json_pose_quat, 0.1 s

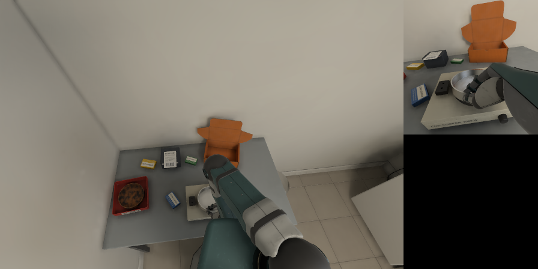R 251 220 887, 3 73 -68, 100 -4 0, 0, tips 15 43 123, 21 53 125, 3 53 125. Base. Camera 11 192 1878, 57 15 -80, 26 -97 0
{"arm": {"position": [0.251, 0.220, 0.887], "rotation": [0.277, -0.663, -0.633, -0.287], "gripper": 0.000, "thumb": [0.015, 0.043, 0.123], "index": [0.021, 0.053, 0.125], "middle": [0.003, 0.053, 0.125]}, "base": [0.000, 0.000, 0.000]}

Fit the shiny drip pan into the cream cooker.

{"arm": {"position": [0.254, 0.219, 0.875], "rotation": [0.277, -0.664, -0.632, -0.286], "thumb": [0.021, 0.088, 0.091], "index": [0.019, 0.020, 0.102], "middle": [0.006, 0.035, 0.113]}, "base": [0.000, 0.000, -0.001]}
